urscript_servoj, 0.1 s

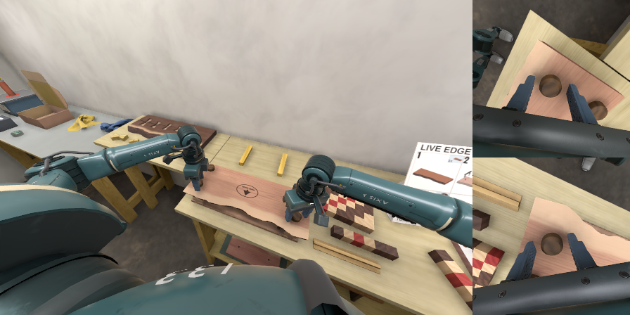R joints 74 24 -90 99 -106 86 -139, 422 -53 98, 0 -1 -100, -57 82 0, 52. L joints 46 60 -54 106 -111 92 148, 424 317 97, 0 1 -100, 94 33 0, 52. Torso joints 481. Base. Camera 107 32 576, 70 28 -66, 38 -93 0
servoj([1.2888, 0.4172, -1.5778, 1.7287, -1.8463, 1.4981, -2.4265]) # right
rq_move(135) # right
servoj([0.7985, 1.0457, -0.9507, 1.8466, -1.9430, 1.6017, 2.5876]) # left
rq_move(134) # left
set_torso([0.481])
set_base([0.000, 0.000, 0.0000])

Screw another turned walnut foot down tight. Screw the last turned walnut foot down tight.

servoj([1.2862, 0.4142, -1.5780, 1.7271, -1.8490, 1.4978, -2.4160]) # right
rq_move(156) # right
servoj([0.7967, 1.0514, -0.9493, 1.8502, -1.9405, 1.6003, 2.5865]) # left
rq_move(155) # left
set_base([0.000, 0.000, -0.0001])
